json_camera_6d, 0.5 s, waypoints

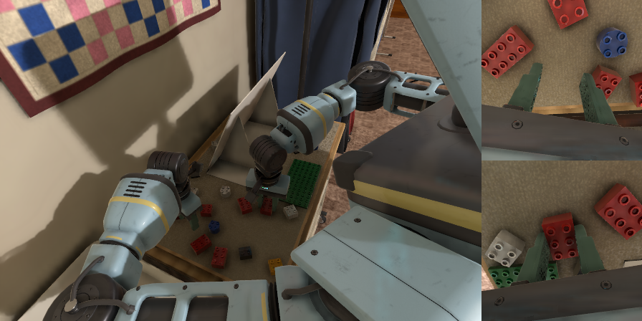R 80 131 779, 7 71 70, -94 -18 28, 31. L -144 164 726, 7 72 69, 73 43 -53, 46. Base. Camera 668, -7 -72 -69
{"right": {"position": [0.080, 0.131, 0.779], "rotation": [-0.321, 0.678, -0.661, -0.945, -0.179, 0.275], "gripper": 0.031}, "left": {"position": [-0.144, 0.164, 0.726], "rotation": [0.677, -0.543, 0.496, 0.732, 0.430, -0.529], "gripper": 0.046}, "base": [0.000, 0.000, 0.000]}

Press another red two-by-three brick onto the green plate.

{"right": {"position": [0.090, 0.113, 0.767], "rotation": [-0.321, 0.678, -0.661, -0.945, -0.178, 0.276], "gripper": 0.000}, "left": {"position": [-0.132, 0.174, 0.707], "rotation": [0.705, -0.526, 0.475, 0.706, 0.450, -0.548], "gripper": 0.046}, "base": [0.000, 0.000, 0.000]}
